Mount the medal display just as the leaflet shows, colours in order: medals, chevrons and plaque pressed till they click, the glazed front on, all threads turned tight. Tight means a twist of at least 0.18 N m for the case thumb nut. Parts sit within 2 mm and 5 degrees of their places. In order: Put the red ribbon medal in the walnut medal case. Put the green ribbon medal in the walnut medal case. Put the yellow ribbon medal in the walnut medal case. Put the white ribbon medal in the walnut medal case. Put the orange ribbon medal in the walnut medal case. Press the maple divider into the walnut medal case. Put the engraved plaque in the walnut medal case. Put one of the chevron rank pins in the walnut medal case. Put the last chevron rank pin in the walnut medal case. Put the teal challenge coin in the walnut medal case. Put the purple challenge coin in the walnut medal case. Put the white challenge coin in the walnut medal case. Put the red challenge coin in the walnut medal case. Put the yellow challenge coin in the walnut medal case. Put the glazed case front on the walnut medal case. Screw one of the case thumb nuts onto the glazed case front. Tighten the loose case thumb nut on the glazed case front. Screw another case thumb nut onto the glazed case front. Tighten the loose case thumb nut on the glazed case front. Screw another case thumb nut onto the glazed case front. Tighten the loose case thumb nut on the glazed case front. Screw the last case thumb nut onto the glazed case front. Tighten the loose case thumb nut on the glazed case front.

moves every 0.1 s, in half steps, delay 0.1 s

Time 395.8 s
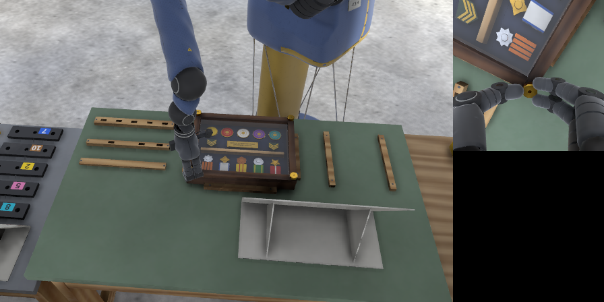C551 R471759437500600500528500404013t500481659i515516660m485517660e452621532

R501494497500598500500
R501494497500598500500
R501494497498590501500t500505498
R501494497498554501500i500498498m500497498
R499494498500518500500
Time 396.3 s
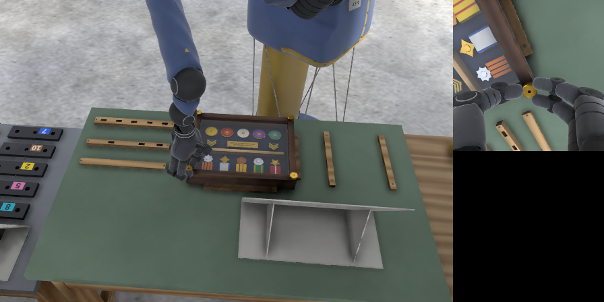C551 R471759437500600500441500419013t500480659i515515660m485516660e447630535

hold
hold
R502496499500496500500t500504498i500499499m500498498
R502496499500486500500t500501500m500499500
R502496499500454500500t500499500i500501500m500501500
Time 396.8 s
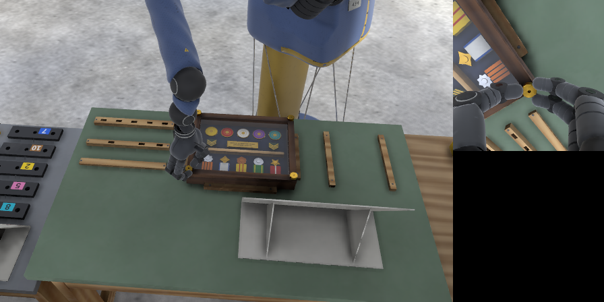C551 R471759436500600500435500424014t500480660i515516659m485517660e447631535

R500496500500420500500t500498500i500502500m500502500
R501498502500402500500t500497500i500504501m500504500e514476484
R501498502500400500500t500496500i500505501m500505500
R501498502500402500500t500497499i500504500
R501496502500404500500t500499499
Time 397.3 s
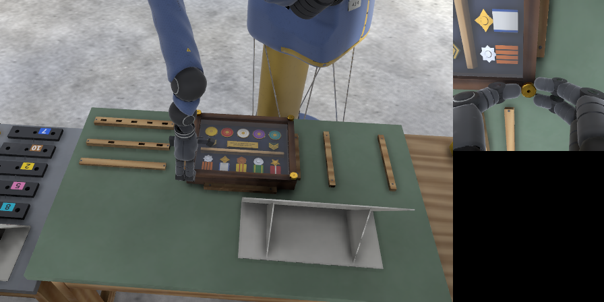C551 R471759436500600500500500400021t500476660i515519660m485520660e450624533

R501496502500404500500t500501499i500502500e516478483
R501496502500404500500
R501498502499404498500
R501498502500402500500
R501498502500402500500
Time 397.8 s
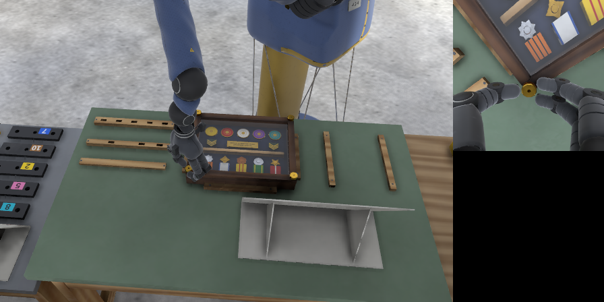C551 R471759436500600500580500440024t500475659i515522660m485522660e455615530

R500496500500404500500
R500496500500404500500
R502498499499404498500e519482477
R502498499499404498500
R500498500500404500500
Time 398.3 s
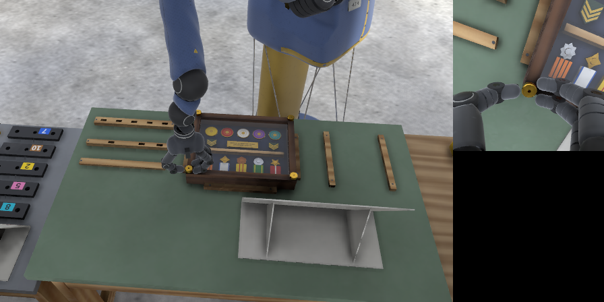C551 R471759436500600500596500529024t500475659i515522660m485522660e462606525

R501496502500404500500
R503496501499404498500
R503496501499404498500e523482475
R501498502498404501500
R501498502498402501500
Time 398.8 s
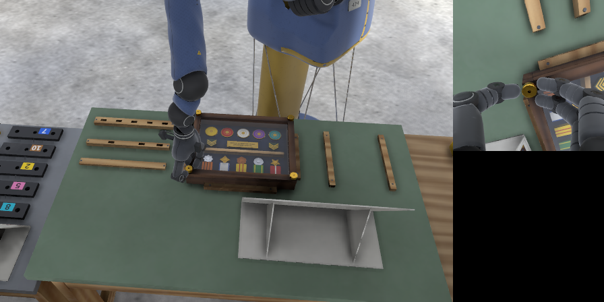C551 R471759436500600501533499594024t500475659i515522660m485522660e470598520

R503498501499400498500
R504496500501400497500
R503496501500400500500
R503498501499398498500
R502498504499398498500e529488469
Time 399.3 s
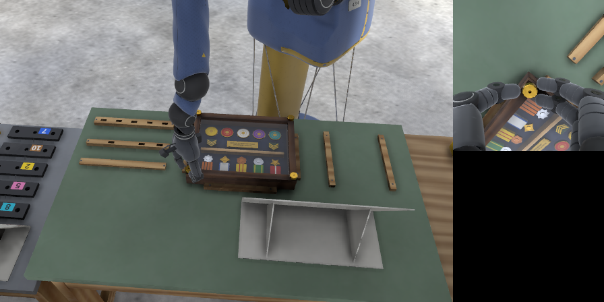C551 R471759435500600501442499581024t500475659i515522660m485522660e481590512

R502496504499398498500
R502496504499400498500
R502498504500400500500
R502498504500398500500
R502498504499406498500
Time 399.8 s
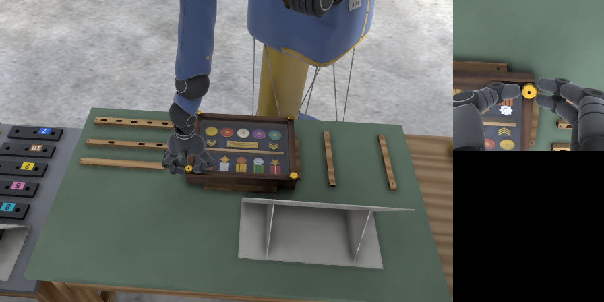C551 R471759436500600501400500497024t500475659i515522660m485522660e492584504

R502496504499442498500
R499496503
hold
hold
Rt500505500i500496501m500495500
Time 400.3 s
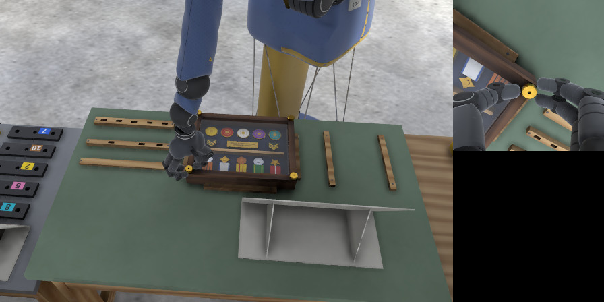C551 R472759436500600500412500453024t500475659i515522660m485522660e498582500

R499496503500504500500t500506500
R499496503500506500500i500495500m500495500
R499498503500514500500t500500499i500499499m500499499
R499498503498548501500t500502497i500499498m500498498e466520513
R500498500498582501500t500504496i500498498m500497497
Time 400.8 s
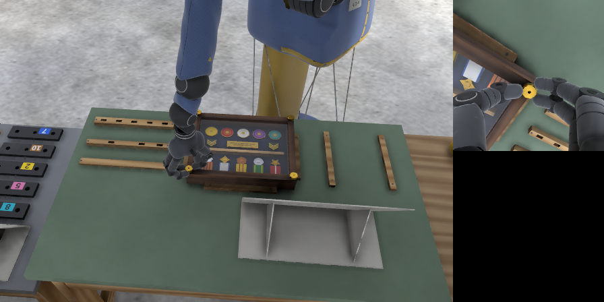C551 R471759436500600501409500459016t500479659i515518660m485518661e497582500

R500496500500598500500t500505497m500496498
R498496501500602500500t500505498i500497499m500496499
R498496501501602502500
R498496501501602502500i500497500m500496499
R498496501500602500500t500506498e453536522
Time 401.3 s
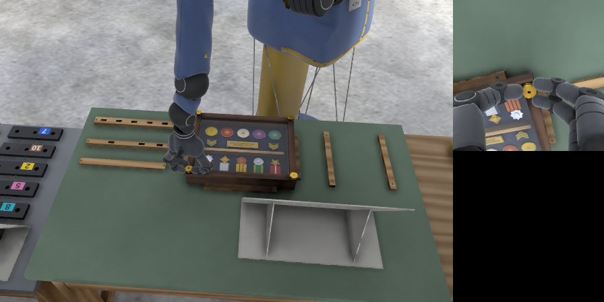C551 R471759436500600500411500545014t500480657i515516658m485517659e486587509

R498496501500602500500m500495498
R498496501501602502500i500497499
R499496503501602502500
R499496503500598500500t500506498
R499496503500596500500
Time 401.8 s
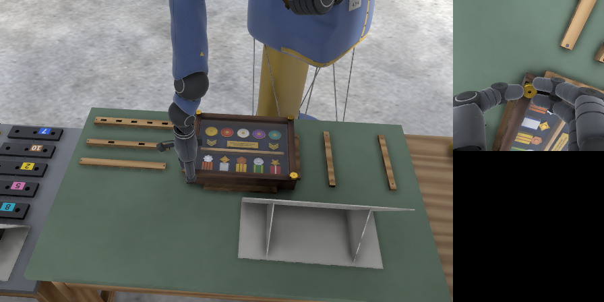C551 R471759436500600500488500599013t500481658i515516659m485517660e475594517

R499496503501598502500e462542513
R499496503501598502500
R500496504500596500500t500505498i500496498m500494497
R502496504500596500500t500504498
R502496504500596500500
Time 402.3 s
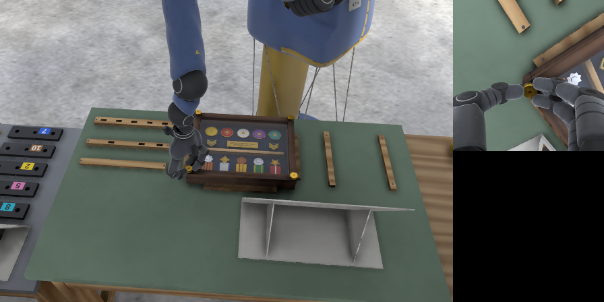C551 R470759436500600500573500568013t500481658i515516660m485517660e465602523

R502496504501596502500
R501496502501596502500
R503496501498596501500
R503496501498598501500i500496498
R503496501500598500500e475544504
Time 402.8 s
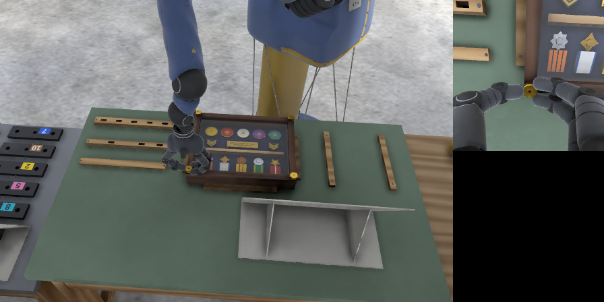C551 R471759437500600500598500483013t500481658i515516660m485517661e458611528

R503496501500596500500
R502496499500596500500
R502496499500596500500
R502494499500596500500
R502494499501596502500e481542498
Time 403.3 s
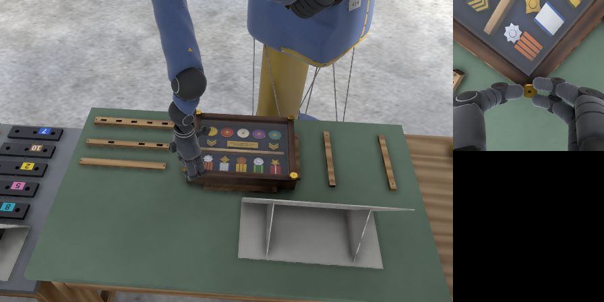C551 R471759437500600500545500411013t500481658i515516660m485517661e452620532

R502494499501598502500
R501494497500598500500t500504498m500496497
R501494497500596500500i500497498
R499494498498590501500
R500494500498556501500
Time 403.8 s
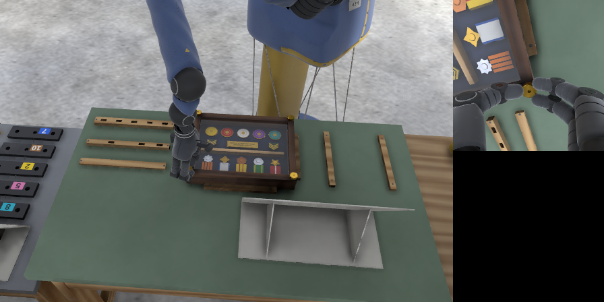C551 R471759436500600500455500411013t500480659i515515659m485516661e448629534

R500496500500518500500
hold
hold
R502496499500496500500t500503499i500499499m500498499
R502496499500486500500t500501500i500500501m500500501
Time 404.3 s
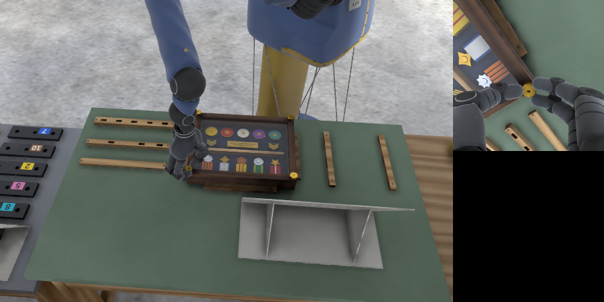C551 R471759436500600500434500425013t500480659i515515659m485516660e447631535

R503496501500454500500t500498500i500502500m500502500
R503498501500420500500t500497500i500503500m500503500
R503498501500404500500t500496500i500505500m500505500e513478482
R501498502500402500500t500496500i500504500m500504500
R501498502500402500500
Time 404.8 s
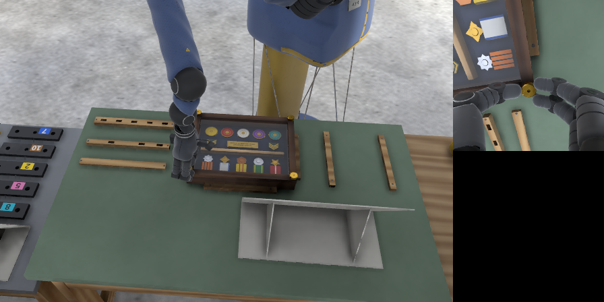C551 R471759436500600500480500402020t500476660i515518659m485519660e449626533

R501496502500402500500t500500499i500502500m500502500
R501496502500402500500e516478483
R501496502500404500500i500502500
R501498502500404500500t500501500
R501498502500404500500i500501501
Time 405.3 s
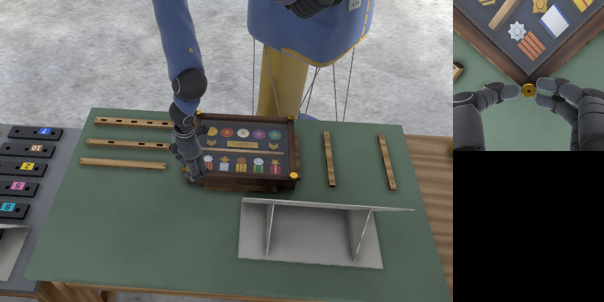C551 R471759436500600500568500426024t500475659i515522659m485522660e454618531

R501496502499404498500
R500496500499402498500
R500498500500402500500
R502498499500404500500e522480473
R502498499500404500500
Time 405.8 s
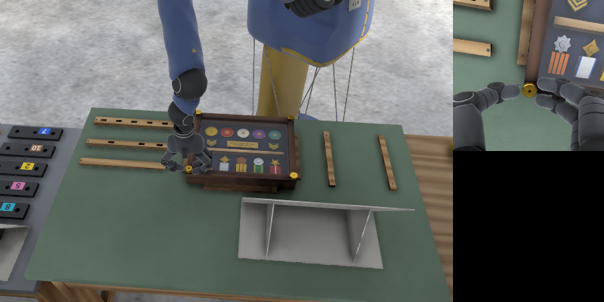C551 R471759436500600500599500511024t500476659i515523660m485522660e461608526

R500498500500404500500
R501496502500404500500
R503496501499404498500
R503496501499402498500e523482475
R501498502500402500500
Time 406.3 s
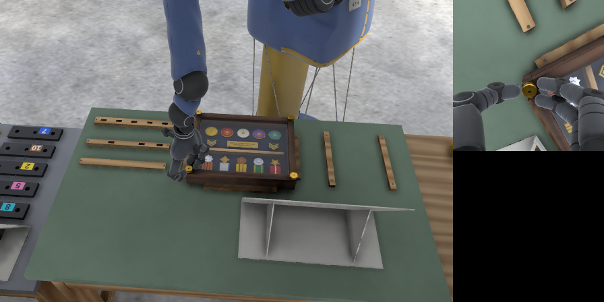C551 R471759436500600501551500586024t500476659i515523660m485522660e468599521

R501498502500404500500
R503498501499404498500
R503496501499404498500
R504496503499402498500
R504498503499400498500
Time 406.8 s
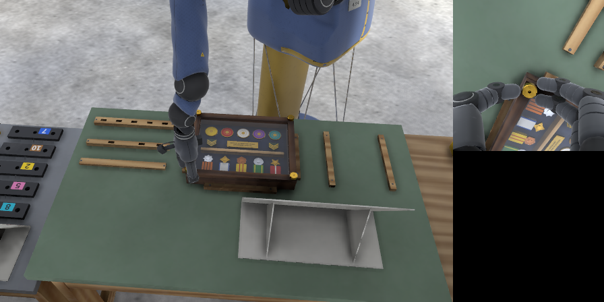C551 R471759436500600501460499592024t500476659i515523660m485522660e478592514

R501498502499398498500e531488468
R501496502499398498500
R504496503499400498500
R504498503499400498500
R502498504499398498500
